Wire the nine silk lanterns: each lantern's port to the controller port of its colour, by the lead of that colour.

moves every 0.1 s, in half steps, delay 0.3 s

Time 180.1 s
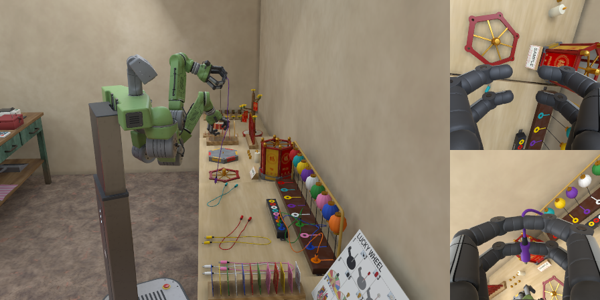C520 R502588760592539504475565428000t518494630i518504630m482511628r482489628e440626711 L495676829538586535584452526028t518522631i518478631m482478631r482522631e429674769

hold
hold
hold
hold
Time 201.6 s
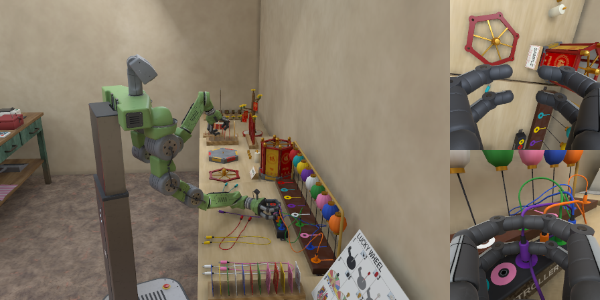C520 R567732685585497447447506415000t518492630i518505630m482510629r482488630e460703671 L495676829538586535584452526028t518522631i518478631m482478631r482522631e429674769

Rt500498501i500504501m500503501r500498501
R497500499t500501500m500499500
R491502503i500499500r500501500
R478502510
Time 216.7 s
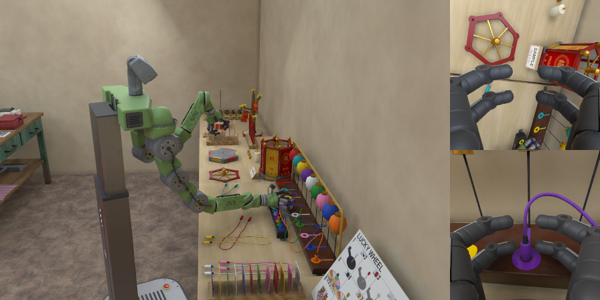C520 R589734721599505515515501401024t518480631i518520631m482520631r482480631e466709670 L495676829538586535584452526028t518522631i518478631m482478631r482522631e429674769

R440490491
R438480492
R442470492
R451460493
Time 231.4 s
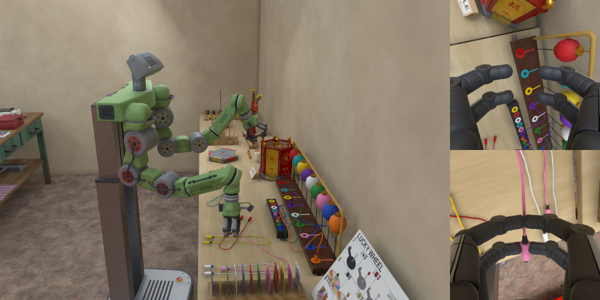C520 R508721615501598481480481404000t518494631i518505631m482511629r482489629e438682654 L550675793550586512586452482028t518522631i518478631m482478631r482522631e463674773

R591484592460498444500
R590492596471492440500
R587498599477486440500
R582502603483482438500
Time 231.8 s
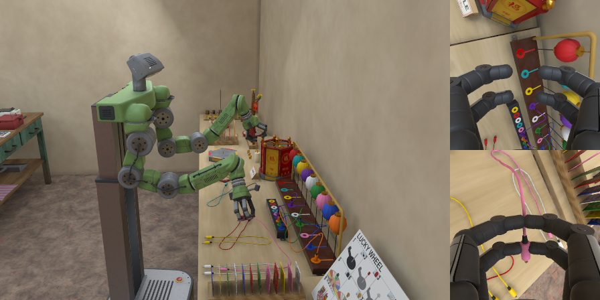C520 R527712632526576440458453422000t518494631i518505631m482511629r482489629e437687665 L550676793550586512586452482028t518522631i518478631m482478631r482522631e464675773

R579506608489480438500
R574512610496476438500
R567514610500474439500
R560524613505472439500
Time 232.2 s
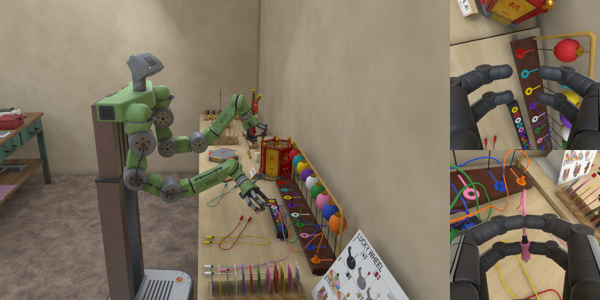C520 R546710654559546434446463425000t519494631i518505631m482511629r482489629e437696672 L550676793550586512586452482028t518522631i518478631m482478631r482522631e464674773

R553530613507472440500
R540536598508468451500
R528540577509468463500
R514542542506480481500
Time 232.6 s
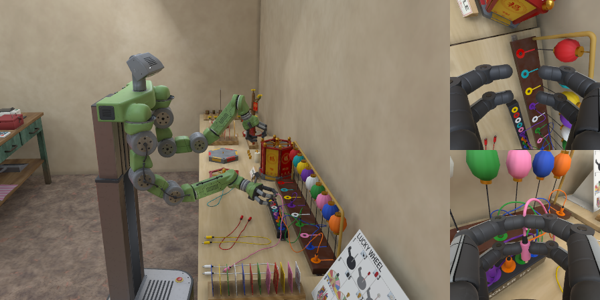C520 R561713679584515447448488415000t519494631i518505631m482511629r482489629e438703678 L550676793550586512586452482028t518522631i518478631m482478631r482522631e464674773

R507538514502492495500
R502524499
hold
hold
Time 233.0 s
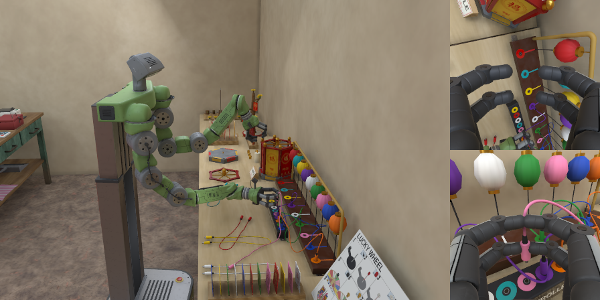C520 R566720694593497462462503407000t519494631i518505631m482511629r482489629e441707681 L550676793550586512586452482028t518522631i518478631m482478631r482522631e464674773

R499500496
R499502496e507482502
R497510499e508484504
R496520499
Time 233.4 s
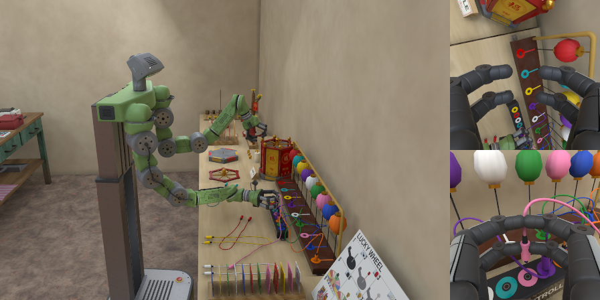C520 R566722694593497463463502407000t518494631i518505631m482511629r482489629e442707682 L550676793550586512586452482028t518522631i518478631m482478631r482522631e464674773

R496530499
R499526498
R499522498
R499512496
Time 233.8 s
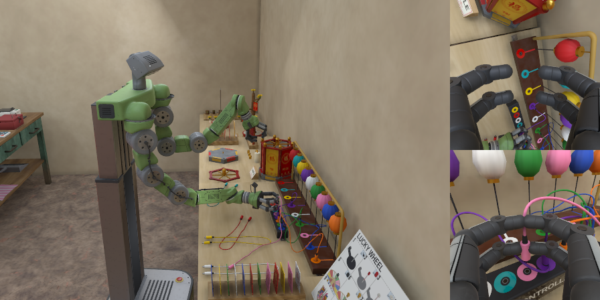C520 R566725694593497463463502407000t518494631i518505631m482511629r482489629e443705682 L550676793550586512586452483028t518522631i518478631m482478631r482522631e463674773

R499506492
R504500488
R507500483
R509500482m500469474
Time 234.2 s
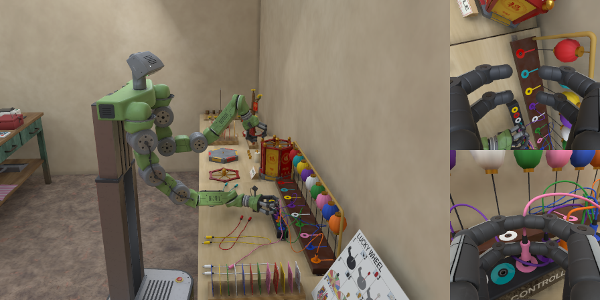C520 R566730694593497463463502407000t519494631i518505631m482511629r482489629e444705683 L550676793550586512586452483028t518522631i518478631m482478631r482522631e463674773

R504500488
hold
R499496498
R497490503
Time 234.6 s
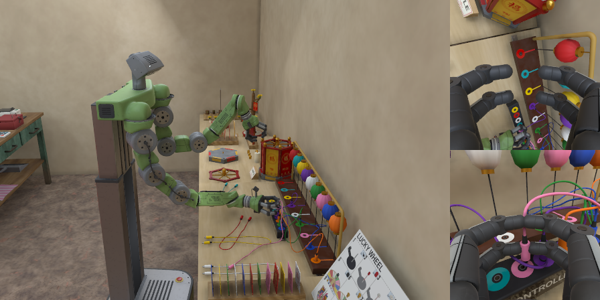C520 R568730692593498463463502407000t519494631i518505631m482510628r482489629e445705682 L550676794550586512586452483028t518522631i518478631m482478631r482522631e463674773

R494490506
R492492509
R494496506
hold
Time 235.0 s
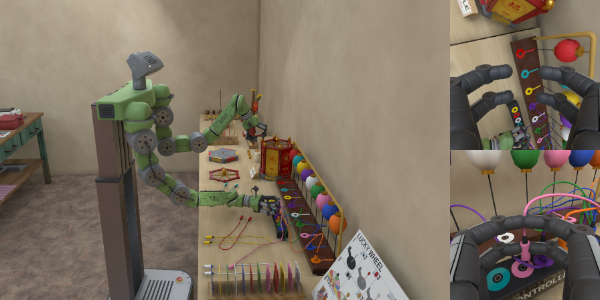C520 R567729693593498462463502407000t519494631i518505631m482511629r482489629e444705682 L550676793550586512586452482028t518522631i518478631m482478631r482522631e463674773

hold
hold
R504496492
R508496487499498498500
R507498489
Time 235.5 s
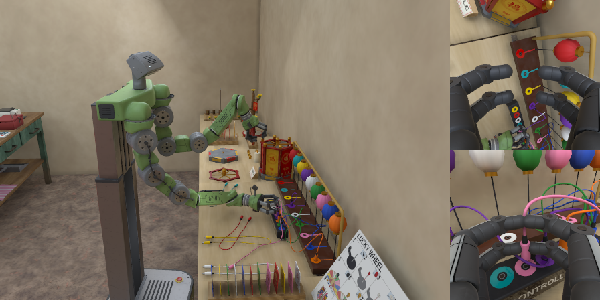C520 R567728694593497463463502407000t519494631i518505631m482511629r482489629e444705682 L550676793550586512586452482028t518522631i518478631m482478631r482522631e463674773

R501502496
R501506496
R499510498
R496512501
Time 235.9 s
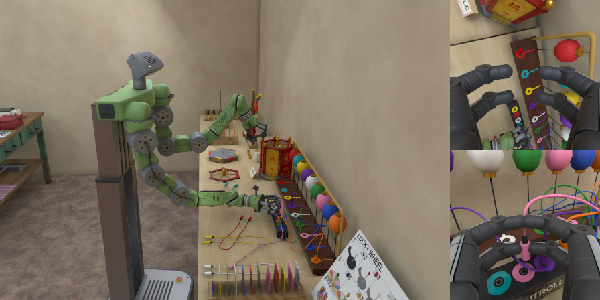C520 R568728693593497464464502407000t519494631i518505631m482511629r482489629e444705682 L550676793550586512586452483028t518522631i518478631m482478631r482522631e463674773

R493510504
R492498509
R489498510
R487498513500500500500
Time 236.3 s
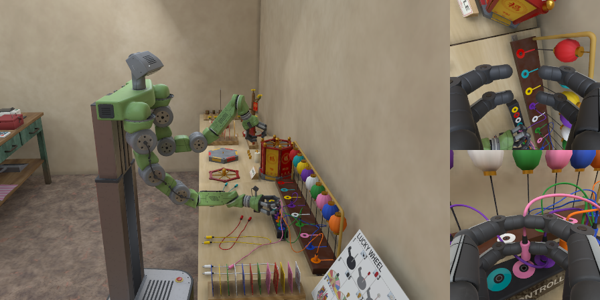C520 R567730693593497463463502407000t519494631i518505631m482511629r482489629e445705682 L550676793550586512586452483028t518522631i518478631m482478631r482522631e463674773

R487498513
R487498513t500524478m500468473
R489498512
R492498507
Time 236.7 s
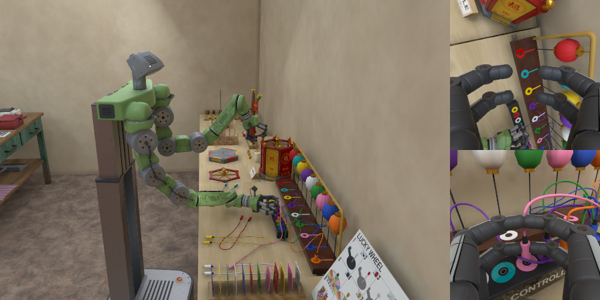C520 R566730695593497463463502407000t519494631i518505631m482511629r482490629e444705683 L550676793550586512586452482028t518522631i518478631m482478631r482522631e463674773

R496498501
R503494490
R507488485
R509490484
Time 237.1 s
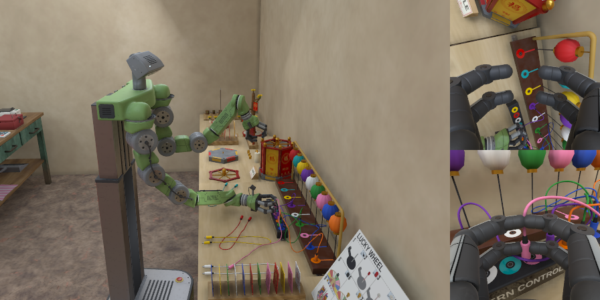C520 R564730697593497464464502407000t519494631i518505631m482511629r482490629e443705683 L550676793550586512586452483028t518522631i518478631m482478631r482522631e463674773

R508494487
R505496490
hold
hold
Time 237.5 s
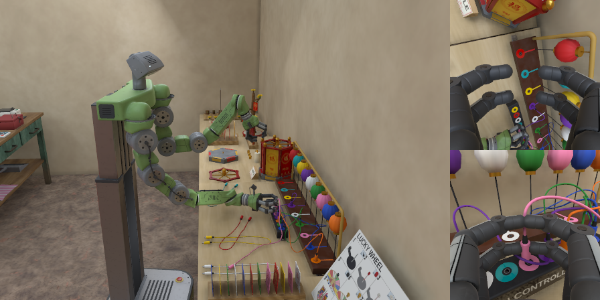C520 R566728695593497463464502407000t519494631i518505631m482511629r482490629e443705683 L550676793550586512586452482028t518522631i518478631m482478631r482522631e463674773

hold
R496502499
R495506498
R497510497
R497512499
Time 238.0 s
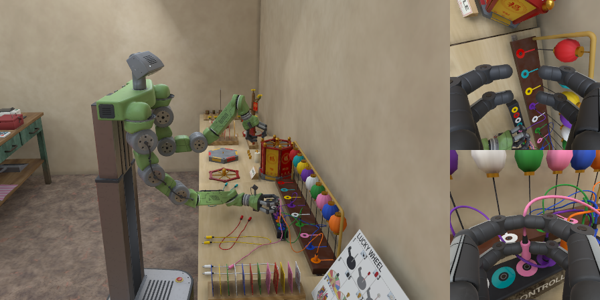C520 R567728694593497463463502407000t519494631i518505631m482511629r482490629e444705682 L550676793550586512586452483028t518522631i518478631m482478631r482522631e463674773

R497514499
R497516499
R497522497
R497528497501500502500
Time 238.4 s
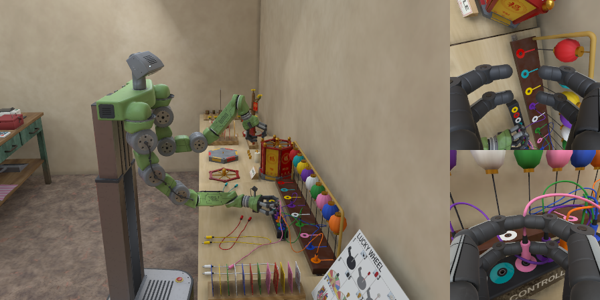C520 R566730694593497463464502407000t519494631i518505631m482511629r482490629e444705683 L550676793550586512586452482028t518522631i518478631m482478631r482522631e463674773

R497528497
hold
hold
hold
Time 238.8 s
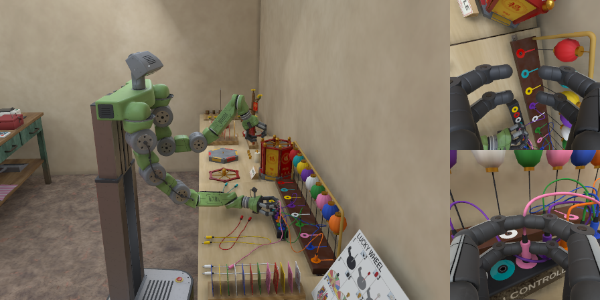C520 R566731695593496463464503407000t519494631i518505631m482511629r482490629e445705683 L550675793550586512586452482028t518522631i518478631m482478631r482522631e463674773

R497512497
R497506497
R499502496
R497496499
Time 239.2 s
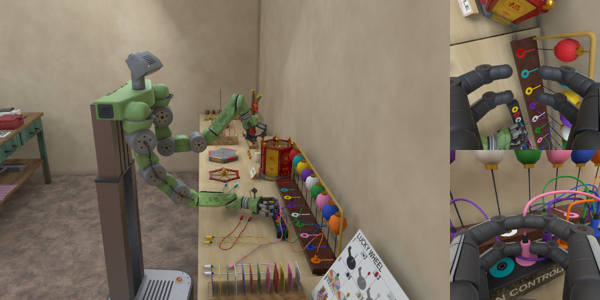C520 R566732695593497463463503407000t519494631i518505631m482511629r482490629e446705683 L550675793550586512586452482028t518522631i518478631m482478631r482522631e463674773

hold
hold
R497500499
R499502498
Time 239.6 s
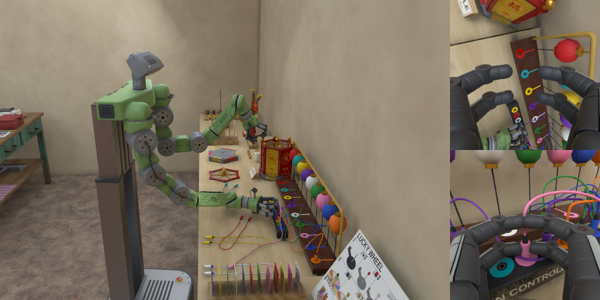C520 R566732695593498464464502407000t519494631i518505631m482511629r482490629e444705683 L550676793550586512586452483028t518522631i518478631m482478631r482522631e463674773

R499504498
hold
hold
R499500498
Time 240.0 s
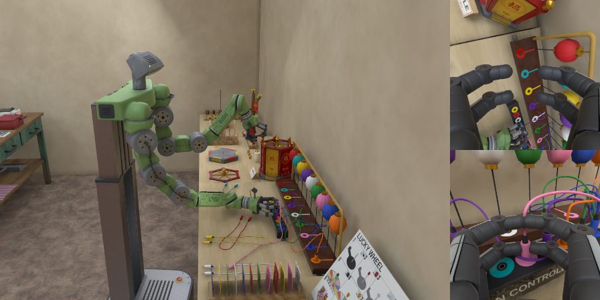C520 R566732695593497463464502407000t519494631i518505631m482511629r482490629e445705683 L550676793550586512586452483028t518522631i518478631m482478631r482522631e463674773

hold
hold
hold
hold
Rt500519483i500472473m500473479r500527479
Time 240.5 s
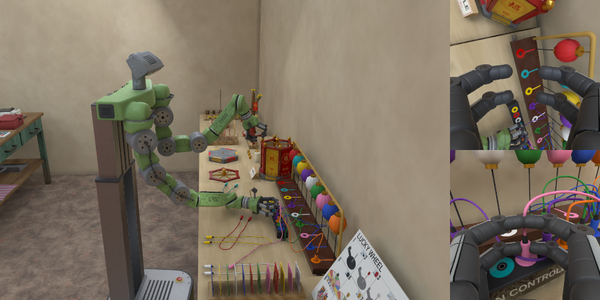C520 R566732695593497464464502407000t519494631i518505631m482511629r482490629e445705683 L550676793550586512586452482028t518522631i518478631m482478631r482522631e463674773

Rt500504494i500490490m500488493r500511493
Rt500490500i500509498m500504500r500495500
Rt500488499i500514499m500508501r500492501
Rt500488501i500515501m500508502r500491502
Rt500494501i500509502m500506502
Rt500499501i500502501m500502501r500498501
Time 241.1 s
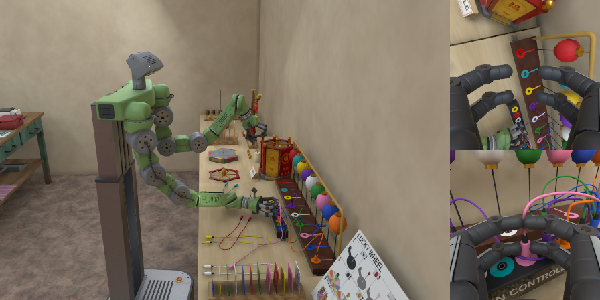C520 R566732695593497464464502407003t519489630i518508629m482513629r482487629e445705683 L550676793550586512586452483028t518522631i518478631m482478631r482522631e463674773

R496496499t500501500
R486496503m500499500
R473498507
R458496514
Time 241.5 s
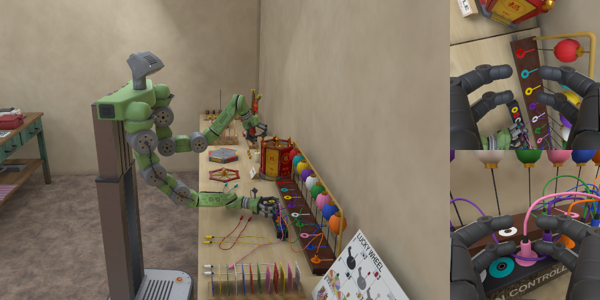C520 R566732694593497463464502407023t519481631i518519631m482520631r482481631e445705683 L550676793550586512586452483028t518522631i518478631m482478631r482522631e463674773

R448490520
R444482521
R446472521
R453460518
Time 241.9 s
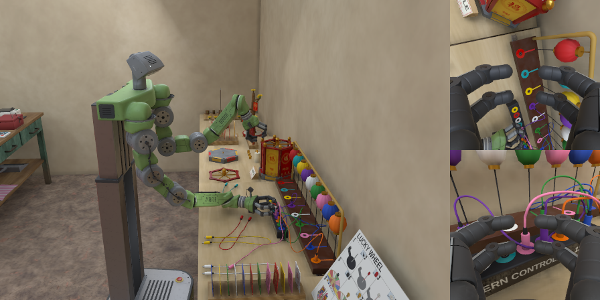C520 R560732697593498464464502407021t519481631i518519631m482519631r482481631e440707682 L550676793550586512586452483028t518522631i518478631m482478631r482522631e463674773

R462454513
R479466505
R492484501
hold
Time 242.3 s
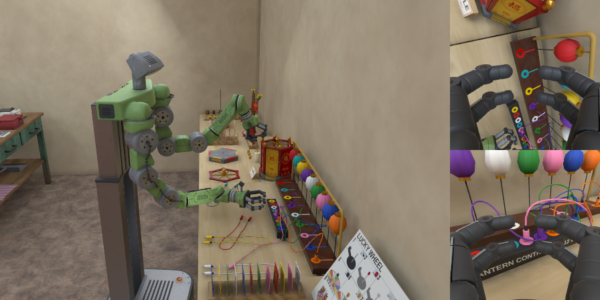C520 R549725701593498464464502407021t519481631i518519631m482519631r482481631e431709679 L550676793550586512586452483028t518522631i518478631m482478631r482522631e463674773

hold
R502496489510508505500
R507492478521516512500
R512488468534522520500
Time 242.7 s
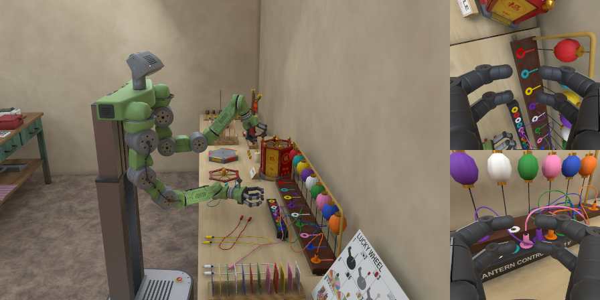C520 R547722702593497464464502407021t519481631i518519631m482519631r482481631e429708678 L550676793550586512586452482028t518522631i518478631m482478631r482522631e463674773

R517488463545526527500
R516488461553534532500
R512488460559540537500
R507488466560544541500
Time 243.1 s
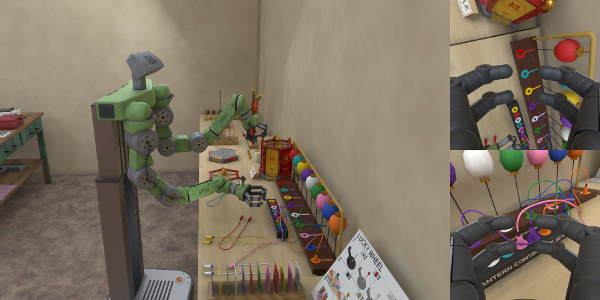C520 R550721696587515453451514414021t519481631i518519631m482519631r482481631e432706680 L550676793550586512586452482028t518522631i518478631m482478631r482522631e463674773

R502488474560544541500
R499486485560544541500
R497488492560544541500
R499488503563542542500
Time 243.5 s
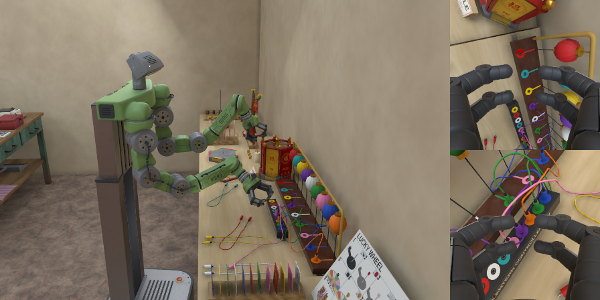C520 R552720689562558447423528442021t519481631i518519631m482519631r482481631e444697684 L550676793550586512586452482028t518522631i518478631m482478631r482522631e463674773

R499492511560534541500
R499492509539520527500
hold
R495500498
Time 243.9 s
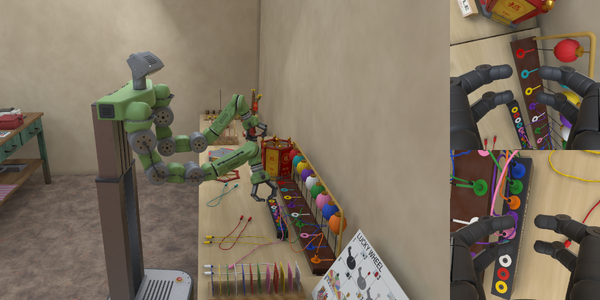C520 R551719689524591467404519480021t519481631i518519631m482519631r482481631e463682685 L550676793550586512586452483028t518522631i518478631m482478631r482522631e463674773

hold
B501499500
B508495500
B519488501
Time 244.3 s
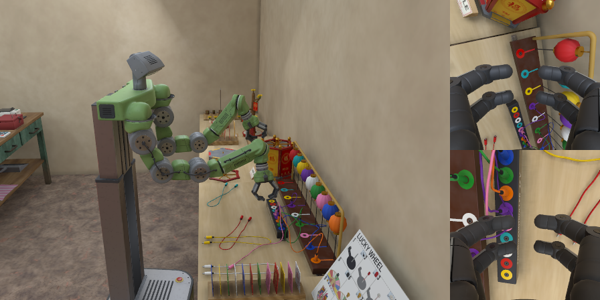C520 R551719690515596477402512488021t519481631i518519631m482519631r482481631e469676683 L550676793550586512586452482028t518522631i518478631m482478631r482522631e463674773

B529482502
B531481502
B525485501
B511493500
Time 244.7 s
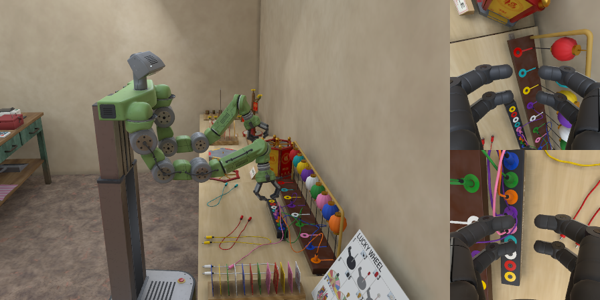C520 R554718688515596476402513487021t519481631i518519631m482519631r482481631e473676680 L554675791551585512586452483028t518522631i518478631m482478631r482522631e467674771

hold
hold
hold
hold
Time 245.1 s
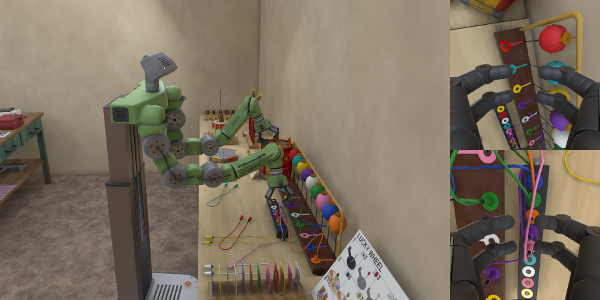C520 R566721680514596477401511487021t519481631i518519631m482519631r482481631e482676673 L565676783549586513587453482028t518522631i518478631m482478631r482522631e476674764

hold
hold
hold
hold
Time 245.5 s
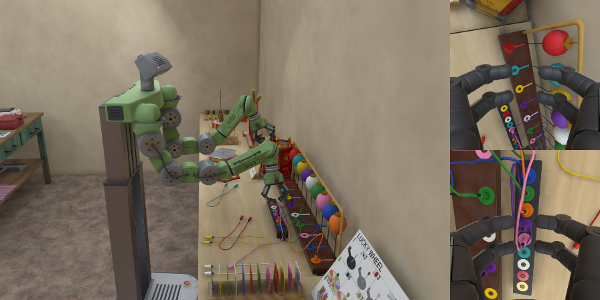C520 R562718683516596476402513487021t519481631i518519631m482519631r482481631e481676674 L561675786551585512586452483028t518522631i518478631m482478631r482522631e475674765

hold
R497496503508502504500
R503498508517504511500
R506496513524504515500
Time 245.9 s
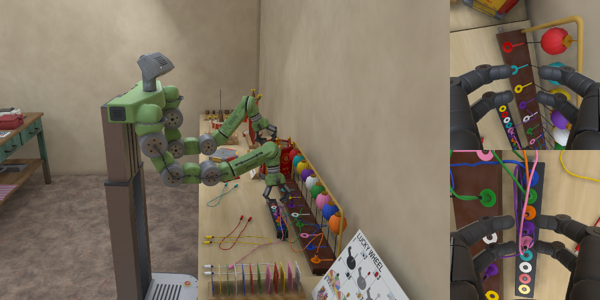C520 R563719682515596477402512487021t519481631i518519631m482519631r482481631e482676674 L562676785550586512586452483028t518522631i518478631m482478631r482522631e475674764

R506492517529506516500
R503488514525506512500
R499488509518504509500
R497494503510502505500
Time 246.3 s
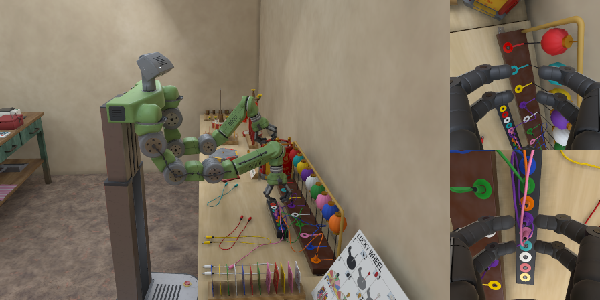C520 R564719684508599486401507490021t519481631i518519631m482519631r482481631e485673672 L562676785550586512586452483028t518522631i518478631m482478631r482522631e475674764

L497498499
hold
hold
R497538499
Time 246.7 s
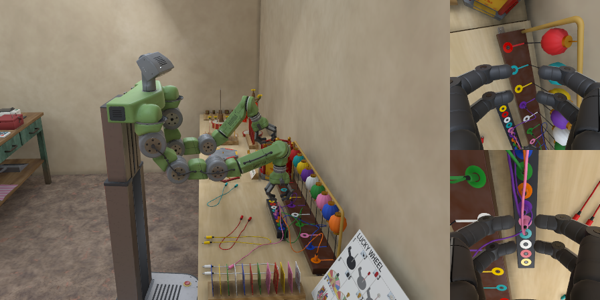C520 R564717687500600500400500494021t519481631i518519631m482519631r482481631e490669670 L562676785550586512586452483028t518522631i518478631m482478631r482522631e475674764

R499578496
R499586496
R499570498499502498500
R504550499
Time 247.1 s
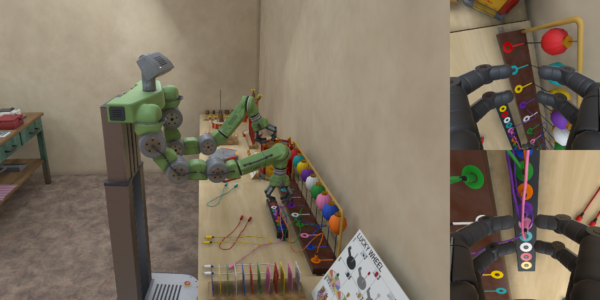C520 R564723687500600500400500494021t519481631i518519631m482519631r482481631e490671670 L562676785550586512586452483028t518522631i518478631m482478631r482522631e475674764

R508536499
R510526499
R508520499
R506514498
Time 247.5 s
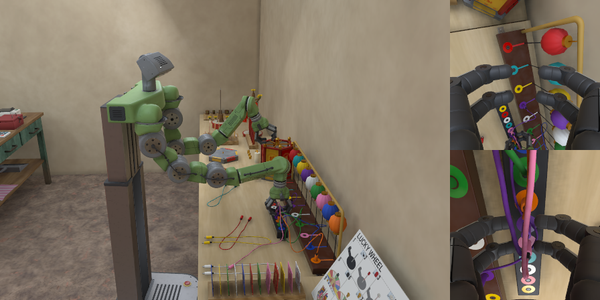C520 R565736687500600500400500495021t519481631i518519631m482519631r482481631e489677670 L562676785550586512586452483028t518522631i518478631m482478631r482522631e475674764

R501508497
hold
R497500499
R493500498
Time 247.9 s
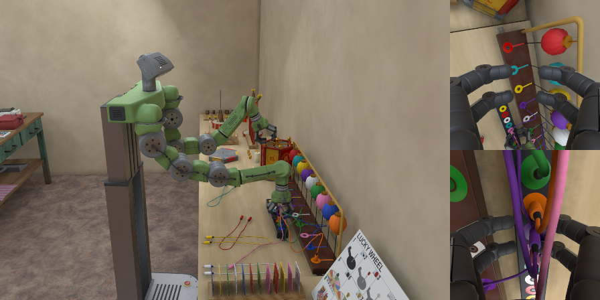C520 R567741687500600500400500495021t519481631i518519631m482519631r482481631e491676670 L562676785550586512586452483028t518522631i518478631m482478631r482522631e475674764

R490498495
R487498492
R486500490m500501500
R489498487
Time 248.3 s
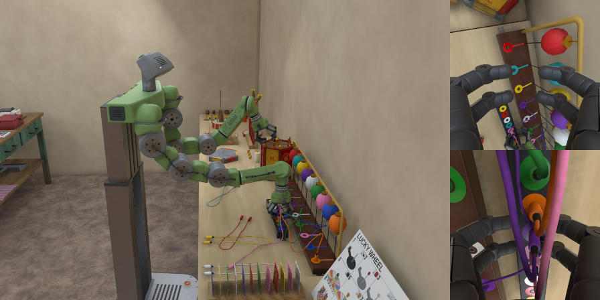C520 R567742687500600500400500495021t519481631i518519631m482518631r482481631e491677670 L562676785550586512586452483028t518522631i518478631m482478631r482522631e475674764

R490500484
R494498487
R494496489
R497492492
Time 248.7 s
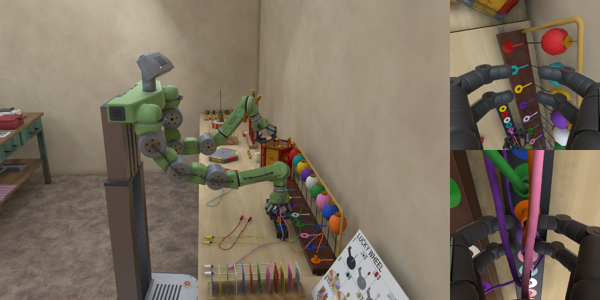C520 R565742684501600500400501495021t519481631i518519631m482518630r482481631e489679669 L562676785550586512586452483028t518522631i518478631m482478631r482522631e475674764

R498488494
R499486496
R497486497
hold
